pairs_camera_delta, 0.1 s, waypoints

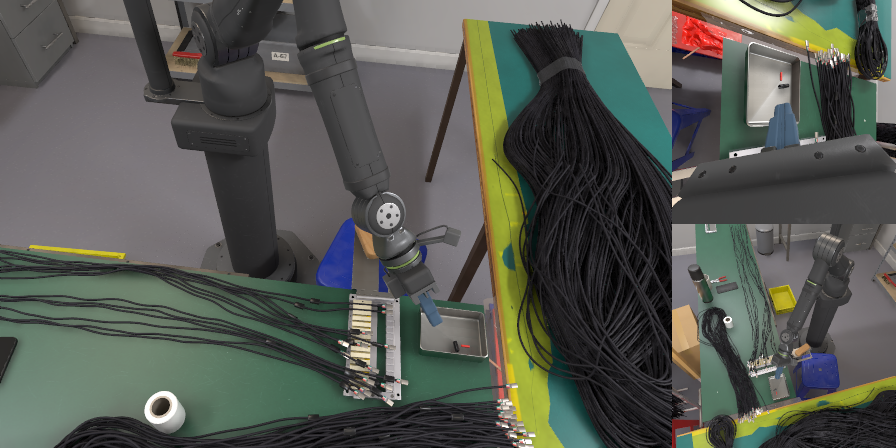R 173 165 815, 47 82 31, 17 27 -95, 0. Camera 793, 4 -62 -78

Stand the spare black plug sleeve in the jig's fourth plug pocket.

position x=+10 y=+3 z=-4 rotation rx=+4.7 ry=+15.5 rz=+11.8 grip=+10
